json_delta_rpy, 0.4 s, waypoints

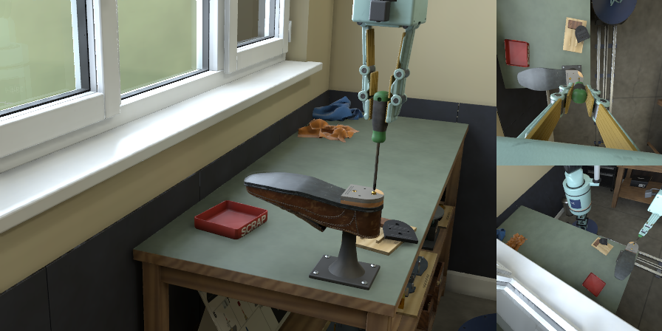R 591 603 1150, 0 1 -100, -91 42 0, 31. Base. Camera 691 1876 1429, 12 -94 -31, -99 -13 2

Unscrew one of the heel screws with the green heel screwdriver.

{"arm": {"position": {"x": 0.6, "y": -0.3, "z": -0.4}, "rotation": {"roll": -0.1, "pitch": 0.0, "yaw": -37.7}, "grip": 0.00}, "base": {"forward": -0.2, "left": 0.0, "turn_left": 0.0}}
